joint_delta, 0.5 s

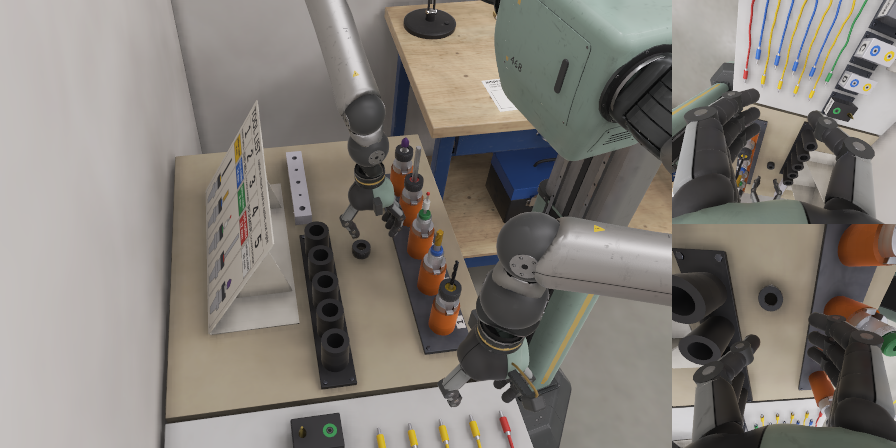R joints 96 19 -126 116 -56 -4 8, 375 -85 974, -9 1 -100, -99 9 9, 56, tips 0 -38 145, 23 36 146, 0 36 146, -23 36 147. L joints 125 71 -127 122 -81 8 -42, 417 385 1135, 0 0 -100, 100 0 0, 56, tips 0 38 145, 23 -36 146, 0 -36 147, -23 -36 146. Torso joints 907. Base. Camera 760 699 1951, -24 -62 -74, -94 35 1

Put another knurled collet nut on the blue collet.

R411545505437491445289499t500500500i500500500m500500500r500500499 L496502505500498499499499t500500500i500499500m500500500r500500500 B500500500
